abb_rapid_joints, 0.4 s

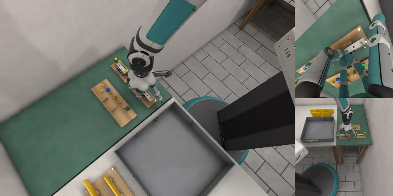R joints 7 54 102 2 25 -50, 561 -61 828, -2 2 -100, 76 65 0, 5, tips 0 -9 145, 95 -31 143, 7 9 146, -6 9 145, -94 -31 143. Torso joints 790. Camera 560 228 1458, -3 -37 -93, -100 -1 4
MoveAbsJ [7.4,53.8,102.4,2.0,24.7,-50.1], vmax, fine, tool0;
g_MoveTo 5.0;
Set_thumb [0.0,-9.5,145.2];
Set_index [94.7,-30.7,143.4];
Set_middle [6.6,8.9,145.7];
Set_ring [-6.5,8.7,145.5];
Set_little [-94.0,-30.8,143.3];
Set_torso [790.2];

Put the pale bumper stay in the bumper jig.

MoveAbsJ [7.4,54.1,102.2,2.0,24.5,-50.1], vmax, fine, tool0;
g_MoveTo 0.0;
Set_thumb [0.0,-3.7,141.2];
Set_index [100.0,-32.3,140.0];
Set_middle [3.7,5.2,143.3];
Set_ring [-3.4,4.3,142.6];
Set_little [-94.6,-31.0,142.9];
